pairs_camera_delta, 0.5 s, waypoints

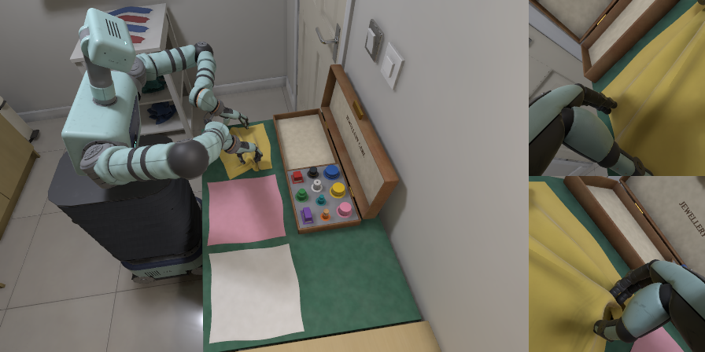R -55 -59 1122, 7 60 80, 96 -26 11, 33, tips 13 16 105, 18 63 106, 4 62 105. L -120 -193 1232, 7 60 80, -96 25 -11, 81, tips 13 10 103, 17 -88 105, 4 -90 105. Base. Camera 883, -7 -60 -80

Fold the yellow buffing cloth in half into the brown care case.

R: position x=+0 y=+7 z=+10 rotation rx=+0.1 ry=+0.1 rz=+0.0 grip=+1 thumb thumb_x=+0 thumb_y=+0 thumb_z=+0 index index_x=+0 index_y=+0 index_z=+0 middle middle_x=-1 middle_y=+1 middle_z=+0 | L: position x=+0 y=+6 z=+9 thumb thumb_x=+0 thumb_y=+0 thumb_z=+0 index index_x=+0 index_y=-1 index_z=+0 middle middle_x=+0 middle_y=-1 middle_z=+0
